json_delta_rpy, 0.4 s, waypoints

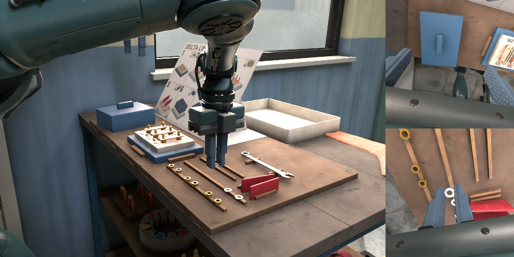R 464 -190 73, 0 0 -100, 100 -1 0, 15. L 498 320 266, 0 0 -100, 0 -100 0, 110. Base. Camera 79 -711 355, 50 81 -31, 85 -53 0

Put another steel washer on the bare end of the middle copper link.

{"right": {"position": {"x": 9.6, "y": 74.6, "z": 33.7}, "rotation": {"roll": -0.4, "pitch": -0.6, "yaw": 0.6}, "grip": 0.11}, "left": {"position": {"x": 0.7, "y": -0.7, "z": -0.1}}, "base": {"forward": -0.1, "left": -0.2, "turn_left": 0.0}}
